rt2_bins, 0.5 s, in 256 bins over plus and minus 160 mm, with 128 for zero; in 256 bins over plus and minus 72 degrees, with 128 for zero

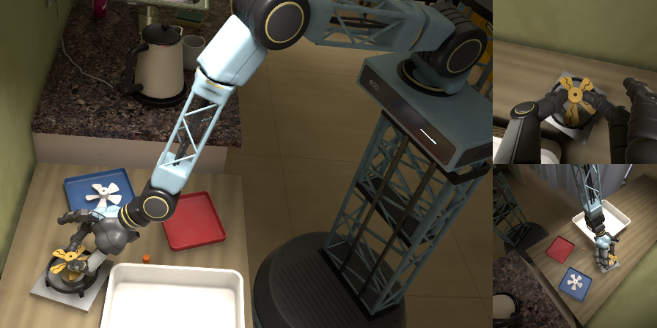R 939 -74 903, 66 -21 -72, -28 -96 3, 21, tips 0 -23 175, 30 95 176, 0 22 177, -30 95 176. Camera 1074 685 1974, -44 -58 -69, -87 47 16

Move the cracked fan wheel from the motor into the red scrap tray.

0 128 128 133 128 128 128 245 128 126 129 128 128 128 128 131 129 128 128 128
